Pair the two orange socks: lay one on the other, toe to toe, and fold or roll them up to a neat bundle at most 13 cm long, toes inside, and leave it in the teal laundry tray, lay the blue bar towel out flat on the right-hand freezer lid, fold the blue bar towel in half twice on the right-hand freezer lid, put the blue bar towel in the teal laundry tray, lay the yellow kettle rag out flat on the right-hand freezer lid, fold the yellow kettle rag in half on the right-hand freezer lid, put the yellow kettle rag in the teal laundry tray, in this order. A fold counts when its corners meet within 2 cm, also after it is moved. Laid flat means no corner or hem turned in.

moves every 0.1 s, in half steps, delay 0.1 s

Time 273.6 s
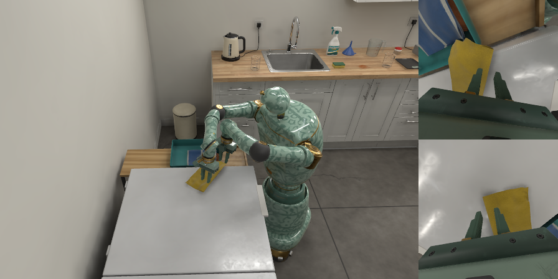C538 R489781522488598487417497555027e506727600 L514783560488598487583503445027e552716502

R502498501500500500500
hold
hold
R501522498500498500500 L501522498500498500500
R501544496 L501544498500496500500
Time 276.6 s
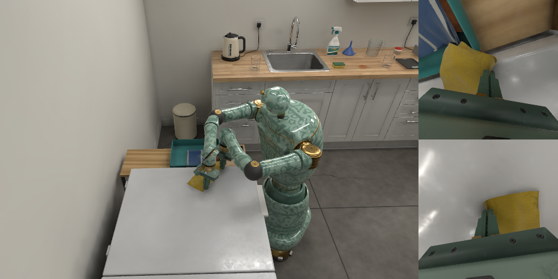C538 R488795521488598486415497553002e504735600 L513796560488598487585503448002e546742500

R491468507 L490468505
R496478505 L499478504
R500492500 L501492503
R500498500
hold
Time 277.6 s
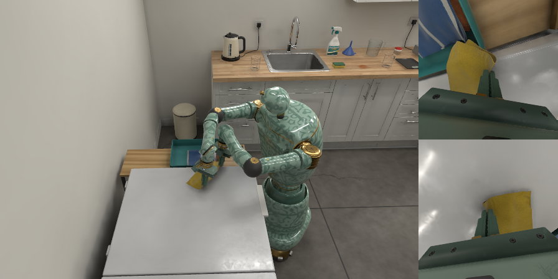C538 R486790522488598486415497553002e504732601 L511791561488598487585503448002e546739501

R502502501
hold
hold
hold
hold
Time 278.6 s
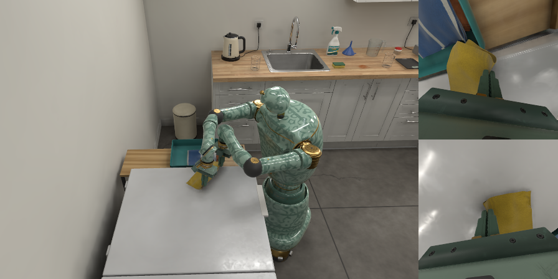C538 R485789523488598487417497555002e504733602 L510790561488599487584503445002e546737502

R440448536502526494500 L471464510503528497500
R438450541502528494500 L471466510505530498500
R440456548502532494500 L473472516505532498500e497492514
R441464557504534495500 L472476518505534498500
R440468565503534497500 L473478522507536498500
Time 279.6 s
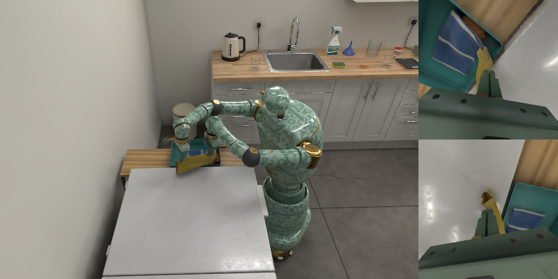C538 R454769554494600497463501593002e501724613 L495777570491600504537507407002e544730512

R471498590503540492500 L488492532506540496500
R478506588502538494500e479508569 L491496531506538496500
R484516579502534494500 L493500530504534495500
R487528564502526494500 L495504526504526495500
R495536543501518496500 L499508521503518497500
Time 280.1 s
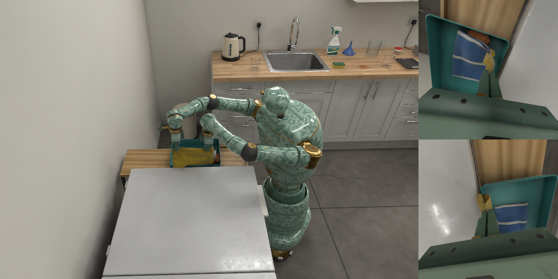C538 R447771576499600500496500600002e497726630 L492776578499599511504511401002e543730521

R500536528501512498500 L501508513503510499500
R501524513 L502506507502504501500
R502510505 L501502503500502500500
hold
hold
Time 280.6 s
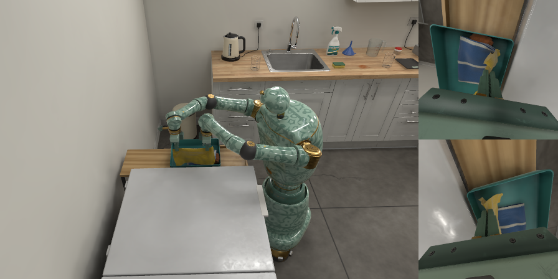C538 R447778581500600500503500600002e496729634 L492778581500599512497512401002e543731523

hold
hold
hold
hold
hold
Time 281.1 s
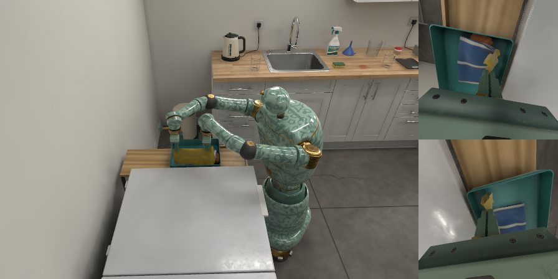C538 R447778581500600500503500600002e496729634 L492778581500599512497512401002e542731523

hold
hold
hold
hold
hold
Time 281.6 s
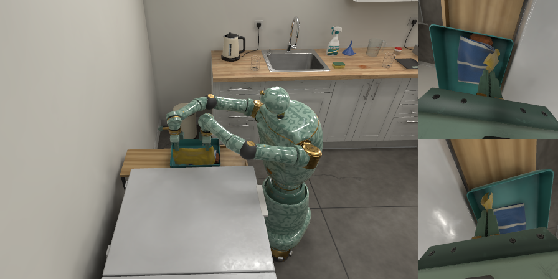C538 R447778581500600500503500600002e496729634 L492778581500599512497512401002e542731523

hold
hold
hold
hold
hold
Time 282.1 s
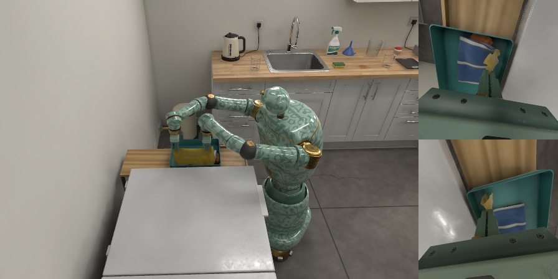C538 R447778581500600500503500600002e496729634 L492778581500599512497512401002e542731523

hold
hold
hold
hold
R504516500 L504504508504500501500
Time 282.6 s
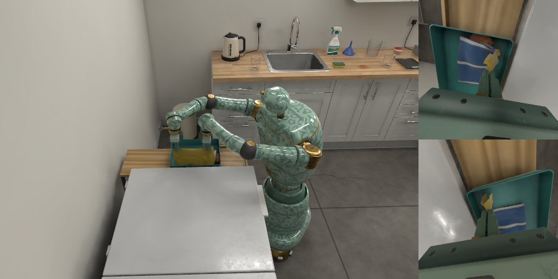C538 R447778581500600500503500600002e496729634 L492778581500599512497512401002e542731523

R506532502 L506510517506500500500
R504536525 L506516530509502499500
R503530550 L504520542509502499500
R503530561 L502524546506500500500
R504534559 L501528543506500500500
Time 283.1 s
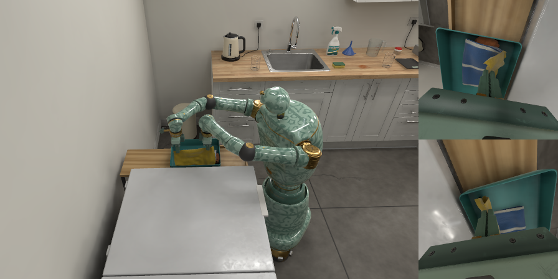C538 R448786588500600500503500600002e495733644 L493782588501598518497518402002e542736526

R502540554 L501534539508500501500
R501542549 L500536534508500501500e496538516
R502542546 L502538530
R502542541 L501540526504500501500
R503538533 L501540520506500502500
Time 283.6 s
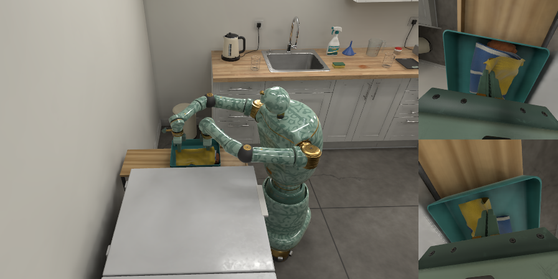C538 R448797601500600500503500600002e496739656 L493791597501597523497523403002e541744531

R502532524 L501536513
R501520513 L502524507
R502508507 L500510504
L502502501
hold
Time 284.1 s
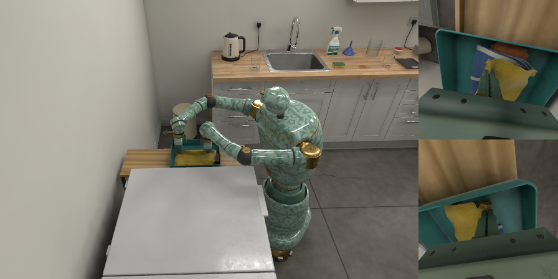C538 R448803606500600500503500600002e497742660 L493798600500597525497525403002e541748532

hold
hold
hold
hold
hold
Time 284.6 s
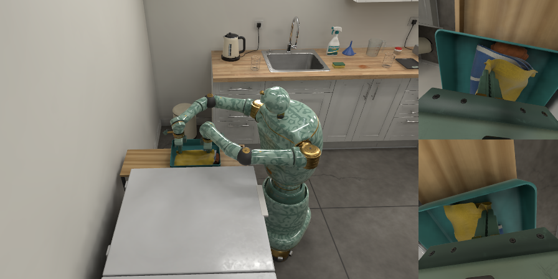C538 R448803606500600500503500600002e497742660 L493798600500597525497525403002e541748532

hold
R504496512500510500500 L501498503503504499500
R507494526500518500500 L502498507504510500500
R509492533500522500500 L501498509506512500500
R510494531500520500510 L502498507504512500510
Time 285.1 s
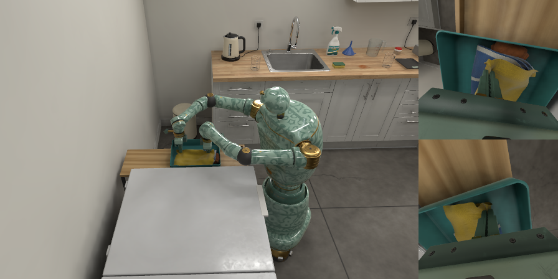C538 R449802609500600500511500599002e498741664 L493798601502596527493527404002e541748532

R508496520500512500508 L502496507503508499508
R505496510500504500514 L502494507502502501511
R502496505 L502494507
R500494504500500500504 L500494504500500500510
R502490507 L500490511504500500500
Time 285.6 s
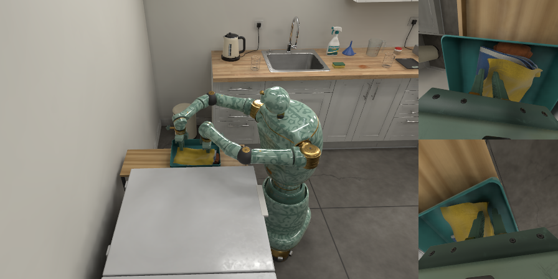C538 R450801613500600500518500598022e499741667 L493797602503596529489529405022e541748534

R503482510 L503484514509500499500
R508466503 L508472503504500500500
R509450493 L510460489496500500500
R512440485 L515452476489500502500
R513436481 L517448470484500503500
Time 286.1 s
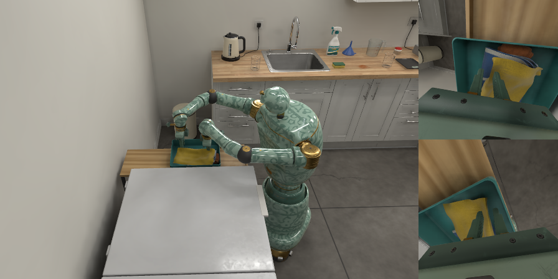C538 R451793613500600500519500598022e500737668 L494790602504595530489530405022e541743532

R512436479 L519450466482500502500
R511442481 L515454469483500500500
R509460486 L511470481489500500500
R504480495 L505484491
L503494497498500499500
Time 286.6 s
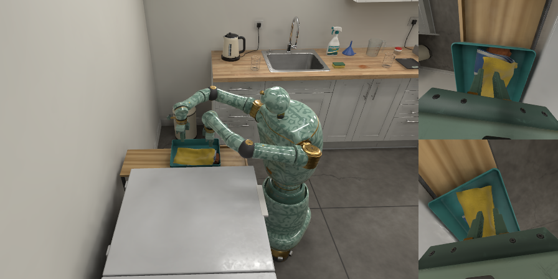C538 R454779609500600500519500598022e500730665 L498780595502598518488518402022e542734529

hold
L502500501
R503498499
hold
hold
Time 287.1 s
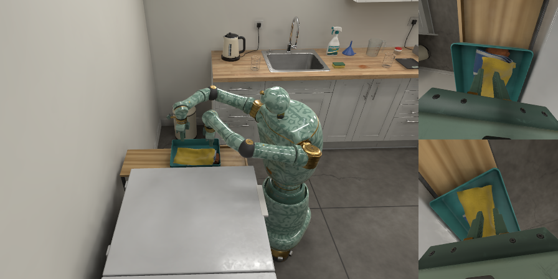C538 R454779609500600500519500598022e500730665 L498779595502598517489517402022e542733529

hold
L501498492
L500502453496494500500e499506463
L499504410490488498500
L498508389488484498500
L497510386487484500500
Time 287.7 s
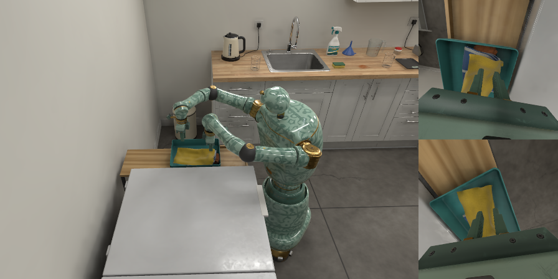C538 R454779609500600500519500598022e500730665 L497781579502599512496512401022e543734517

L495516387487486500500
L491518392487486500500
L491522397489486500500
L491520407489486500500
L495514438492490499500e511508470
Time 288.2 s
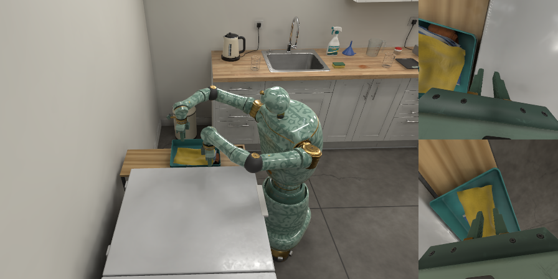C538 R454779609500600500519500598022e500730665 L494786551500600502509502400022e547733500

L498504470496496500500
L501500492
hold
hold
L500500500
R507500498500506500500 L502500501502502501500
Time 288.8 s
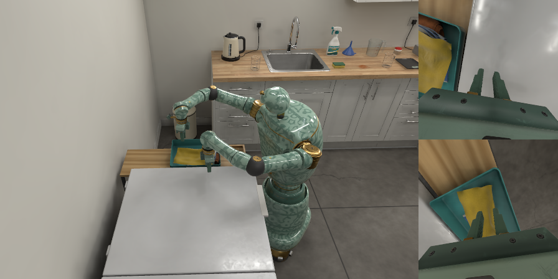C538 R454779609500600500519500598022e500730665 L494787547500600500511500401022e548734498

R538500489504538500500 L516504504508512507500
R572502478508572496500 L532508505515522512500
R588504470510588497500 L541510504520528516500
R590504469511592500500 L540510506522530516500
R590506469511592500500 L538510507519528518500
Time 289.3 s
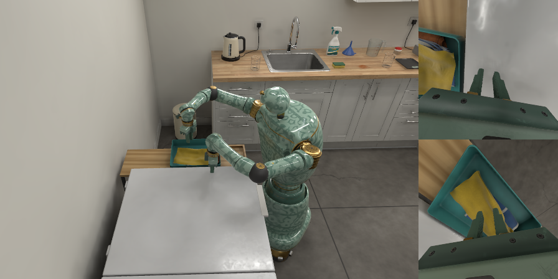C538 R468780604502600504565495576022e500732665 L500789548492599512494512401022e553741485

R588512470511592500500 L538510507518528520500
R570530477512588502500 L538508507517526519500
R550544484512580502500 L534506506515524518500
R529534491508552503500 L522504504509516512500
R514516497504526501500 L512504502505508504500
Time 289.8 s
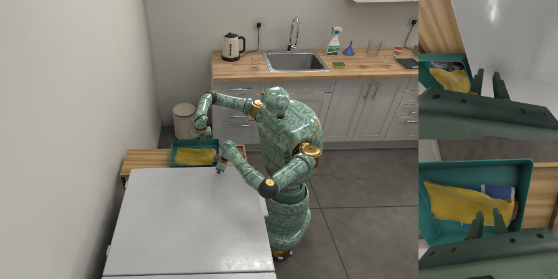C538 R486787597506599511599493508022e497739662 L509791550481593530468523408022e562749474

R506504500
hold
R502500501500500500500 L500498500500500500500
hold
hold
hold
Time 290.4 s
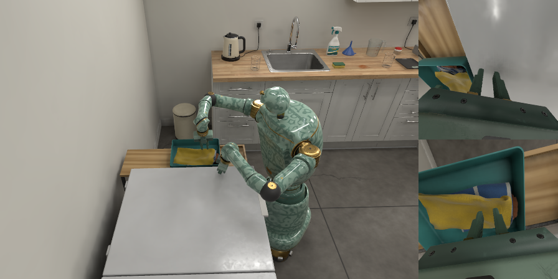C538 R487788597506599512600494502022e497740661 L510791550481593532466524409022e562750474

R533498502499500502500 L509482486496490494503
R567498503498500506497 L519464471492480486504
R581496504497500508500 L525456462489474483500
R580498504496500505500 L523456461489472483500
R567506503497498503500 L522458463489474483500
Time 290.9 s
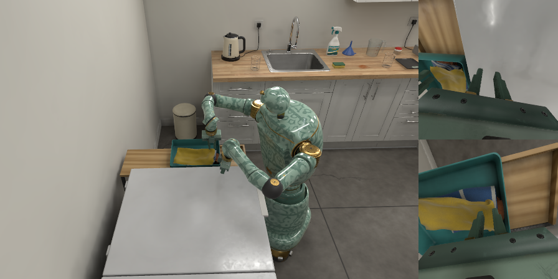C538 R502788597502600510600498502019e498742664 L514783543486596523484520403026e564741472

R552514504499498504500 L522458463488474485504
R531524503 L525456462488472487500e510464497
R513532500 L522458463488472487500
R504538500 L522458463488474487500
R502538501500500500490 L522456463488474487500
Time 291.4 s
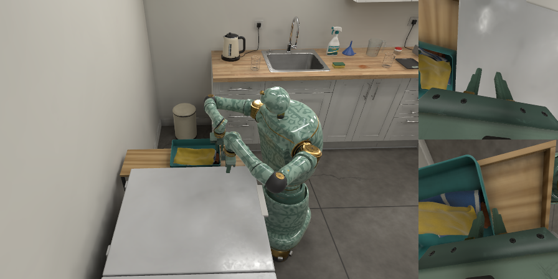C538 R509795597500600509600500503019e498747663 L519772533494599510511510401030e567731471

R502524501 L523456461487472489500
L521460465486474491500
L515474478489484494500
hold
hold
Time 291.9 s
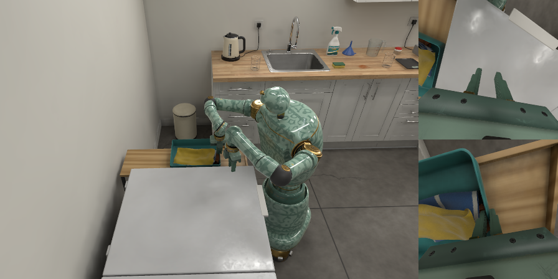C538 R509799598500600509600500503009e498749664 L523764525500600500528500404030e570722471

R500498500500500500491
hold
R496496499
R473496499
R448498498
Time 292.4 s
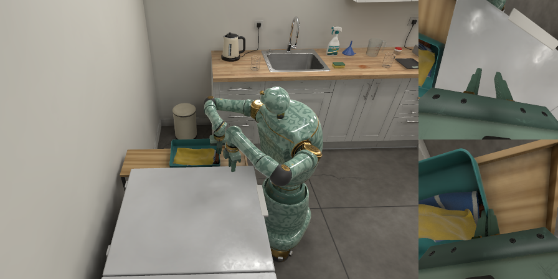C538 R507798597500600509600500503002e498748664 L523764525500600500528500404030e570722471

R432498499
R429498497
R430498498 L502498501
R431496496500502500500
R430496498
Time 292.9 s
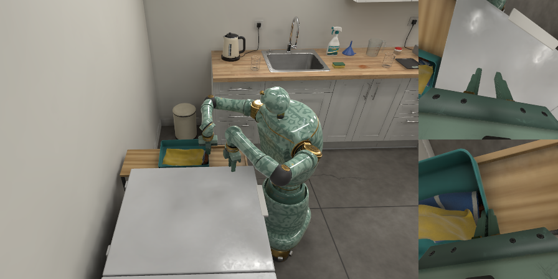C538 R489798597501600509600499503003e498747664 L523764526500600500528500404030e570722471

R430496498
R431496496498500499500
R431496496
R432496499
R432496499500502500500
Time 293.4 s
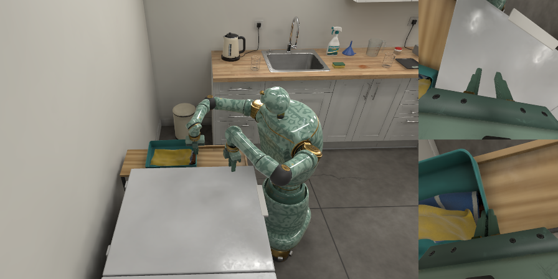C538 R470798597502600509600498502003e496745659 L523764526500600500528500404030e570722471

R433494497499502497500
R435494497
R437496498500502500500
R437496498498502499500
R437496498
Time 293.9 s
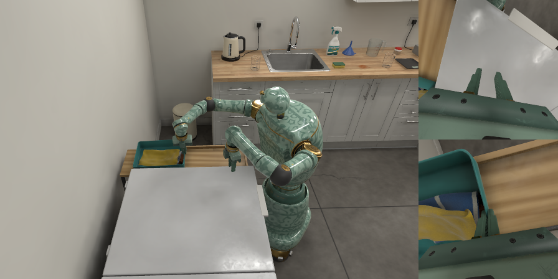C538 R452797596504600507600496502002e494743649 L523764526500600500528500404030e570722472

R439496499499500497500
R441496498497502497500
R446500497496502499500
R456506499497502501500
R470512500497500503500
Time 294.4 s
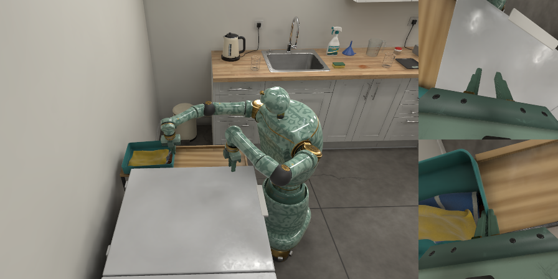C538 R437797596506600503600494501002e494743635 L523764526500600500528500404030e570722472

R485520499495500507500
R497524501495500509510
R502516501496500505507
R502502501497500501506
R503492499
